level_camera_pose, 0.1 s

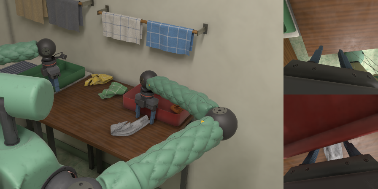R 29 886 1364, -8 99 -9, 78 0 -63, 80. L -420 752 1434, 7 100 5, 59 0 -81, 50. Camera 903, 1 48 88, 100 -2 0
R507722591492599491578500437080 L395688608507600505559500419050

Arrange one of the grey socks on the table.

R508722591
